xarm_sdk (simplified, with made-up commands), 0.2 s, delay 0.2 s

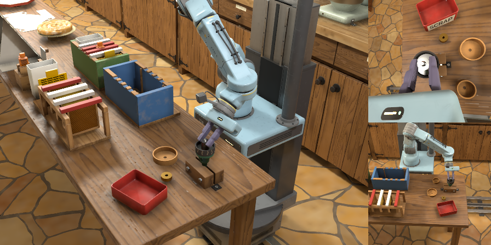R 465 340 951, 75 8 -65, 11 -99 1, 23. Base. Camera 1089 1165 1657, -47 -70 -53, -83 56 0
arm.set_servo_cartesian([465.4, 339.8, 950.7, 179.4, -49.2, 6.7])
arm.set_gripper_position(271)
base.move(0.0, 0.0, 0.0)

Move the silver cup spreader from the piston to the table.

arm.set_servo_cartesian([463.4, 340.1, 999.7, 179.6, -49.3, 6.9])
arm.set_gripper_position(0)
base.move(0.0, 0.1, 0.0)
